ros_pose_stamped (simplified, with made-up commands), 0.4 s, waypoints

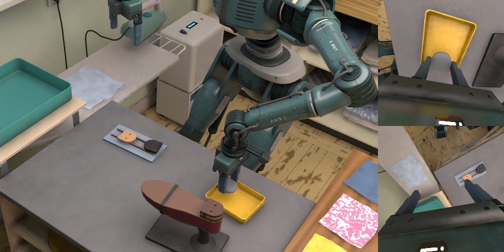R 375 -190 282, 0 0 -100, 0 100 0, 110. L 389 317 59, -1 1 -100, 98 20 0, 47. Camera 1206 1000 1132, -53 -56 -64, -76 65 6
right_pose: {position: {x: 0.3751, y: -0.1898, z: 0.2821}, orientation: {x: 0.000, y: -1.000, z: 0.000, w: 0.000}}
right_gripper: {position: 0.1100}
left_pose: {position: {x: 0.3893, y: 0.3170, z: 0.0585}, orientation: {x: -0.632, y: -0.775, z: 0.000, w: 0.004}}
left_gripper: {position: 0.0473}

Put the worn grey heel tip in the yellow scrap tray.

right_pose: {position: {x: 0.3752, y: -0.1900, z: 0.2821}, orientation: {x: 0.000, y: -1.000, z: 0.000, w: 0.000}}
left_pose: {position: {x: 0.3875, y: 0.3153, z: 0.0528}, orientation: {x: -0.634, y: -0.774, z: 0.001, w: 0.004}}
left_gripper: {position: 0.0332}
